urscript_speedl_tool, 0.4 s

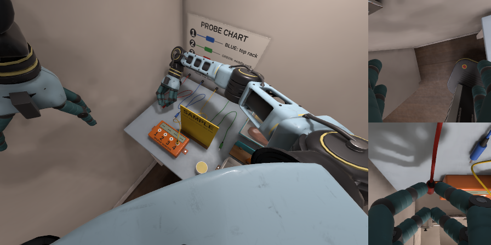R -101 477 388, -39 70 -60, 83 -1 -56, 6, tips 18 -9 131, 19 13 131, -19 7 131, -19 -5 131. L -272 218 122, -42 90 -8, 71 39 58, 112, tips 19 66 131, 19 -66 131, -19 -66 131, -19 66 131. Base. Head -20 60. Camera 552, 0 87 50, 100 0 0

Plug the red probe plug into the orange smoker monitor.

speedl(in_tool([-0.143, 0.022, 0.043, 0.03, -0.01, 0.09]), a=5) # right
rq_move(255) # right
set_thumb([0.000, 0.000, 0.000]) # right
set_index([0.000, 0.000, 0.000]) # right
set_middle([0.000, 0.000, 0.000]) # right
set_ring([0.000, 0.000, 0.000]) # right
speedl(in_tool([0.000, 0.000, 0.000, 0.00, 0.00, 0.00]), a=5) # left
rq_move(0) # left
set_thumb([0.000, 0.000, 0.000]) # left
set_index([0.000, 0.000, 0.000]) # left
set_middle([0.000, 0.000, 0.000]) # left
set_ring([0.000, 0.000, 0.000]) # left
set_base([0.000, 0.000, 0.000])
set_head([0.00, 0.00])
